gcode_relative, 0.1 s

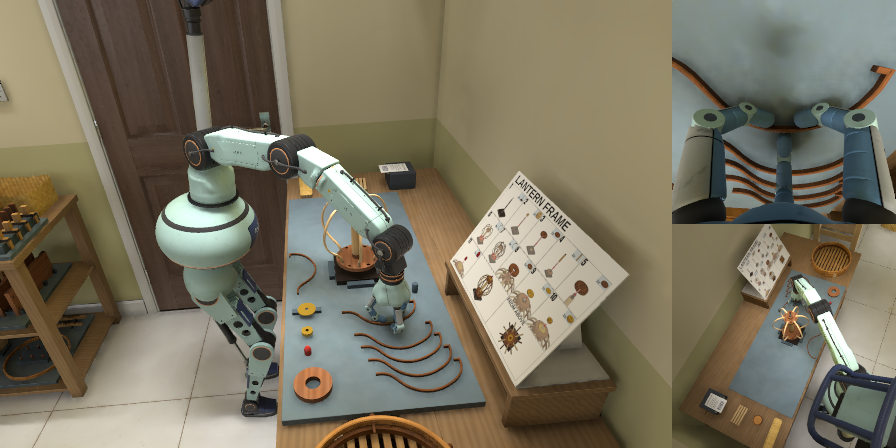R 478 -483 17, 0 0 -100, 94 -34 0, 26, tips 0 -21 132, 18 11 132, -18 11 132. Base. Camera 305 -1334 851, 4 85 -52, 100 -8 -5

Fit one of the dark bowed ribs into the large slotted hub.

G91 G1 X0.0 Y0.0 Z0.0 A0.0 B0.0 C0.0 S17.0
M100 (thumb) 0.0 2.5 0.0
M100 (index) -2.1 -1.6 -0.1
M100 (middle) 2.1 -1.1 0.0
